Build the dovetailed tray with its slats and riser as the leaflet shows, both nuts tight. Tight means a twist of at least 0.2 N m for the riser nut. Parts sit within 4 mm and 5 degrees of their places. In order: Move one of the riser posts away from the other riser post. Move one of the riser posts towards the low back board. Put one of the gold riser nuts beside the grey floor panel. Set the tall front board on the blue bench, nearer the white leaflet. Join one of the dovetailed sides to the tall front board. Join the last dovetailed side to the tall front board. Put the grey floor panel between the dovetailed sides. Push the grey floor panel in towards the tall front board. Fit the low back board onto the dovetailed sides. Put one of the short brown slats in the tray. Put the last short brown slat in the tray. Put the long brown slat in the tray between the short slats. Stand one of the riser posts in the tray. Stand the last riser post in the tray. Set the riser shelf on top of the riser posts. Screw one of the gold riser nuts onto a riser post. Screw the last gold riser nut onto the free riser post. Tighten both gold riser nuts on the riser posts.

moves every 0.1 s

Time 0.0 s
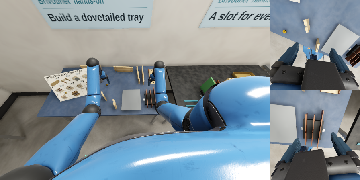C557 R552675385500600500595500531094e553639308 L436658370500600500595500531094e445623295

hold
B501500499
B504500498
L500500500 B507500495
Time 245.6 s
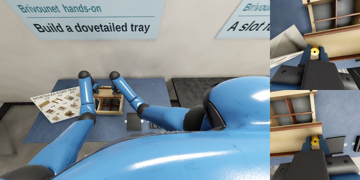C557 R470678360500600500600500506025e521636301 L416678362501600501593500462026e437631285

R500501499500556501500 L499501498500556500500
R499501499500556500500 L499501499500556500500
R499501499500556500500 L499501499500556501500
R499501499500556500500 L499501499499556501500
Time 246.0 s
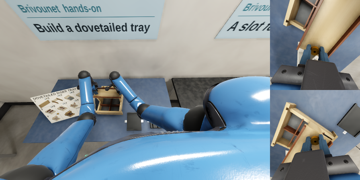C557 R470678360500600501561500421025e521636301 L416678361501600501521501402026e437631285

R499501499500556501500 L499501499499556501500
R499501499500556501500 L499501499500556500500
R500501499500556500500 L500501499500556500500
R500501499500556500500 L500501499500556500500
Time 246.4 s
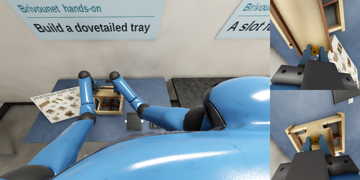C557 R470678360500600501479501402025e522636301 L416678361501600500439501421026e437631285

R500501499499552500514 L499501499499553500515
R499501499499532500509 L499501499499532500508
R499501500500511500500 L500500500500511501500
L500500500
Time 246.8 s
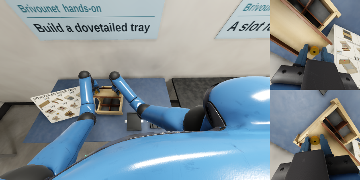C557 R470678360500600501442501418038e522636301 L416678361500600500413500451040e437631285

hold
hold
R500499500500496500500 L500499500500495500500
R501499500500476500500 L500499500500476500500
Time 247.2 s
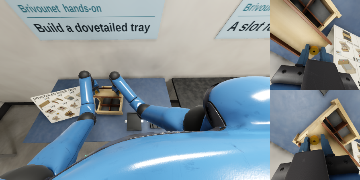C557 R470678360500600500449501414034e522636301 L416678361500600500417500444034e437631285

R501500500500455500500 L500500500500455499500
R500500500500446500500 L500500500500445499500
R499500499500444500500 L500500500500444500500
R500499499500443500500 L500499500500444500500
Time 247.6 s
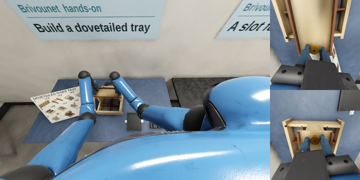C557 R470678360500600501529501404034e522636301 L416678361501600500485500401034e437631285

R500499500500444500500 L500499500500444500500
R500500500500444500500 L500500500500444500500
R500500500500444500500 L501500500500444500500
R500500500499444500500 L501499500500444500500
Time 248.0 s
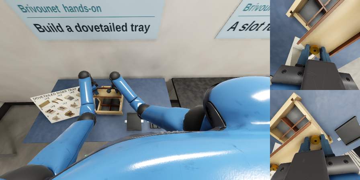C557 R470678360500600500592501460034e522636301 L416678361500600501566500425034e437631285

R500499500500444500500 L500499500500444500500
R500499500500444500500 L500500500500444500500
R500500499500444500500 L500500499500444499500
R500500499500444500500 L500500499500444499500
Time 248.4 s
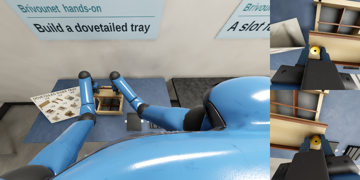C557 R470678360500600500594501534034e522636301 L416678361500600501600500490034e437631284

R501500500500444500500 L500499500500444500500
R501499500500444500500 L500499500500444500500
R500499500500444500500 L500500500500444500500
R500500500500444500500 L500500500500444500500
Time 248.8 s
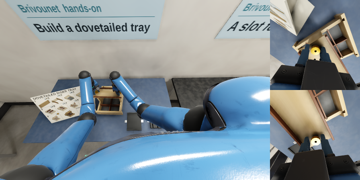C557 R470678360500600499525501597034e522635301 L416678361499600500564500577034e437631285

R500500500500444500500 L500499500500444500500
R500499499500444500500 L500499499500444500500
R500499499500444500500 L500500499500444500500
R500500500500444500500 L500500500500444500500
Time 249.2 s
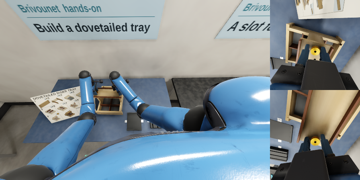C557 R470678360500600499442501582034e522635302 L416678361499600499483500599034e437631285

R500500500500444500500 L500499500500444500500
R500499500500444501500 L500499500500444500500
R500499500500448501466 L500500499501448500466
R501500500500468500500 L500500499501467500500
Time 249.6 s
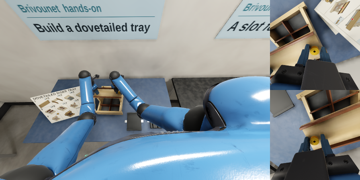C557 R470678360500600499402500522034e522635302 L416678361500600499421500562034e437630285

R500500499501489500500 L500500500500489500500
L500499500
R500500500500500500500
hold
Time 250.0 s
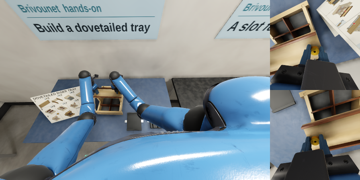C557 R470678360500600500401500512026e522636301 L416678361500600499416500554026e437630285

hold
hold
R501501500500524500500 L501500500500524500500
R500501500500548500500 L501500500500548500500
R500501499500556500500 L500501500500555500500
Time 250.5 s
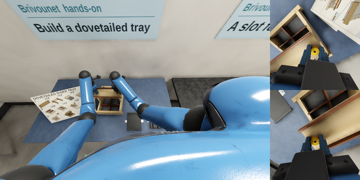C557 R470678360500600500412500547026e522636301 L416678361499600500440500580025e437631285

R500501499500556500500 L500501500500556500500
R501501500499556500500 L500501499499556500500
R500501500499556500500 L500501499499556500500
R500501499499556499500 L500501499499556500500
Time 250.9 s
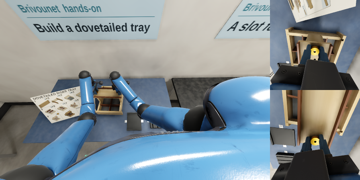C557 R470678360499600500468500595026e522636301 L416678361499600501512500599025e437631285

R500501499499556499500 L500501499499556500500
R500501499499556500500 L500501499499556500500
R500501499499556500500 L500501498500556500500
R500501498499556500500 L500501498500556500500
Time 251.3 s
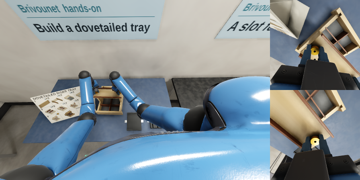C557 R470678360500600500560500580026e521635301 L416678361500600501589500546025e437631284

R500501498499556500500 L500501499499557500500
R500501498499556500500 L500501499499556500500
R500501498500556501500 L500501498499556500500
R500501498500556501500 L500501498499556500500
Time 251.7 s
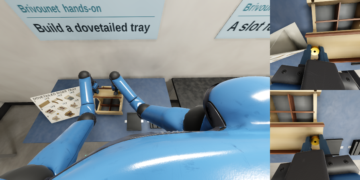C558 R470678360500600501600500506026e522636301 L416678361500600501593500462025e437631284

R499501499499557500500 L499501498499556500500
R499501499499556500500 L499501498500556500500
R499501499500556501500 L499501499500556500500
R500501499500556501500 L499501499499556501500
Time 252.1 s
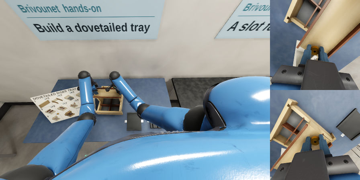C557 R470678360500600500569500427026e521636301 L416678361501600501531500405025e436631285

R500501499500556500500 L500501499500556501500
R499501499500556500500 L500501499500556500500
R499501499500556500500 L499501499499556500500
R499501499500556500500 L499500499499556500500
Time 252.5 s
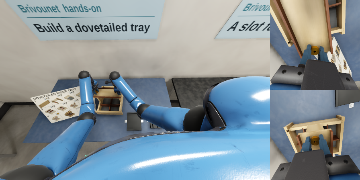C557 R470678360500600501489501401026e522636301 L416678361501600500448500415025e436630285

R500501499500552500514 L499500499500552500515
R500501499500532500508 L500500499500532501510
R500501499500511500500 L500500499499511501500
L500500500499502500500
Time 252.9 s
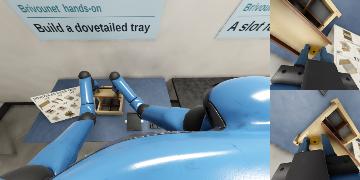C557 R470679360500600501442501418040e522636301 L416679361500600500413500451040e437631285

hold
hold
R500499500500496500500 L500500500500496500500
R500499500500475500500 L500500500500475500500
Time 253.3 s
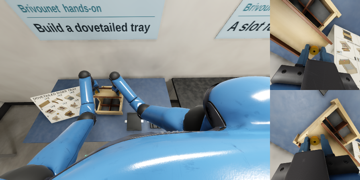C557 R470679360500600501445501417034e522636301 L416679361500600499414500449035e437630285

R500500500500453500500 L500499500500453500500
R500500500500444500500 L500499499500444500500
R500500500499443500500 L500500499500442500500
R500499500499442500500 L500500500500442500500
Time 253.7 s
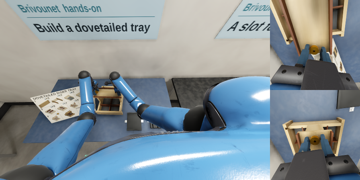C557 R470679360500600500520500402034e522636301 L416678361501600500477500403035e437631285

R500499500500442500500 L500499500500442500500
R500500500500443501500 L500499500500443500500
R500500499500442500500 L500500500500443500500
R500499499500442500500 L500500500500442500500
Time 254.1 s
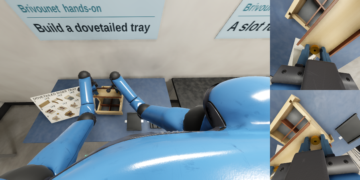C557 R470679360500600500589500455034e522636301 L416678361501600501561500421035e437631285

R500499499500442500500 L501499500500442500500
R500500500500442500500 L501499500500442500500
R500500500500442500500 L500500500500442500500
R500499500500443500500 L500500500500443500500
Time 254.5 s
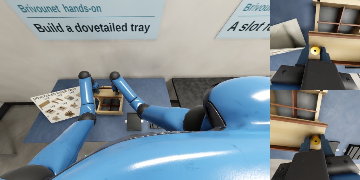C557 R470679360500600500591500541034e522636301 L416678361500600501600500498035e437631285

R500499500500443500500 L500499500500443500500
R500500500500442500500 L500499500500442500500
R500500500500442500500 L500500499500442500500
R500500500500442500500 L500500499500442500500
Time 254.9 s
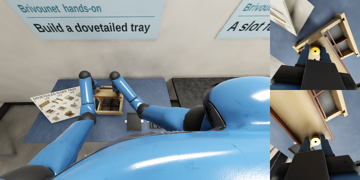C557 R470679360500600500536500593034e522636301 L416678361499600500573500569035e437631285

R501500499500442500500 L500500500500442500500
R501499499500442500500 L500499500501442500500
R500499500500443500500 L500499500501442500500
R500499500500443500500 L500500499500443500500
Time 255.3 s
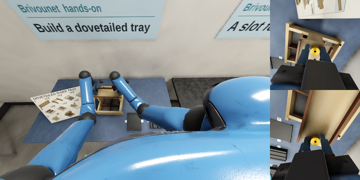C557 R470678360500600500441500581034e522635302 L416678361499600500481500598035e437631285

R500500500500442500500 L500500499500443500500
R500500500500442500500 L500499500500442500500
R500500500500442500500 L500499500500442500500
R500500500500442501500 L500500500500442500500
